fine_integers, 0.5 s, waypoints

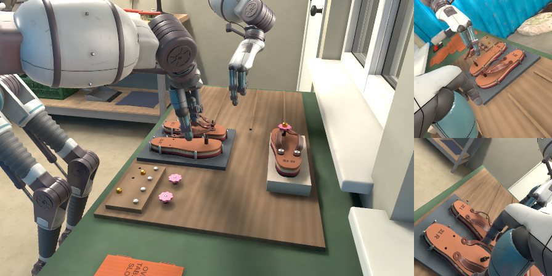R 671 -201 107, 16 -2 -99, -6 100 -3, 37, tips 22 18 153, 21 97 154, 9 55 79. L 752 67 101, 1 -1 -100, 13 99 -1, 47, tips 21 -12 154, 21 -104 155, 9 -54 93. Base. Camera 880 -910 464, -21 86 -47, 97 23 0
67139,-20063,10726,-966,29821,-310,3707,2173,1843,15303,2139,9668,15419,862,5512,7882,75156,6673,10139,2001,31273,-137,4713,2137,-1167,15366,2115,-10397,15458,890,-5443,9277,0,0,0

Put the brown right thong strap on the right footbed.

65143,-18502,9152,-624,29592,-88,2186,2219,2696,15216,2237,8811,15335,862,5514,7872,75189,6670,10118,2000,31270,-122,4756,2137,-1135,15363,2191,-10410,15462,891,-5444,9289,-6,2,-1
